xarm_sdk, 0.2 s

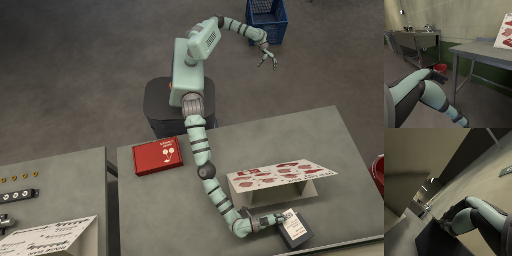R 489 -722 883, 84 14 -52, 52 4 85, 0, tips 13 34 103, 19 42 105, 4 44 105. L 544 197 808, -23 -66 -71, -94 33 0, 81, tips 13 10 103, 18 -89 104, 3 -90 105. Base. Camera 189 -842 2096, -9 43 -90, 100 1 -9
right.set_servo_cartesian([488.7, -721.6, 882.9, 121.6, -2.2, 98.4])
right.set_gripper_position(0)
right.move_thumb(13.0, 34.2, 103.2)
right.move_index(18.8, 41.6, 104.7)
right.move_middle(3.6, 44.4, 105.1)
left.set_servo_cartesian([544.4, 197.2, 808.0, 179.9, -44.8, -109.2])
left.set_gripper_position(850)
left.move_thumb(12.7, 10.4, 103.1)
left.move_index(18.1, -89.3, 104.0)
left.move_middle(3.1, -89.9, 104.7)
base.move(0.0, 0.0, 0.0)

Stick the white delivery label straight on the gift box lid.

right.set_servo_cartesian([488.2, -723.3, 890.9, 119.4, -5.8, 98.3])
right.move_thumb(15.1, 47.5, 97.3)
right.move_index(16.8, 31.3, 99.8)
right.move_middle(3.7, 37.3, 101.5)
left.set_servo_cartesian([544.2, 197.1, 808.4, 179.8, -44.8, -109.2])
left.move_thumb(12.9, 10.3, 103.0)
left.move_index(18.1, -89.1, 104.1)
base.move(-0.1, 0.0, 0.0)
